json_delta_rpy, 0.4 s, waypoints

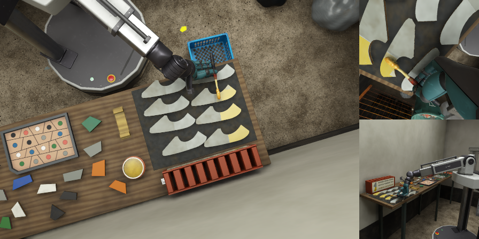R 708 -32 852, 75 57 -34, -32 -13 -94, 6, tips 15 37 122, 21 58 122, 4 56 123, -12 54 119, -28 55 107. Base. Camera 727 -357 2144, -4 8 -100, 90 44 0

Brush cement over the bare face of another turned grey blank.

{"arm": {"position": {"x": -25.8, "y": -57.2, "z": 30.9}, "rotation": {"roll": 1.2, "pitch": -0.1, "yaw": -0.4}, "grip": 0.00, "thumb": {"thumb_x": 0.3, "thumb_y": 16.8, "thumb_z": -7.3}, "index": {"index_x": 0.3, "index_y": -6.4, "index_z": -2.1}, "middle": {"middle_x": 0.3, "middle_y": -3.8, "middle_z": -1.7}, "ring": {"ring_x": 0.5, "ring_y": -3.3, "ring_z": -1.3}, "little": {"little_x": 0.0, "little_y": 1.4, "little_z": 0.6}}, "base": {"forward": 0.3, "left": 0.0, "turn_left": 0.0}}
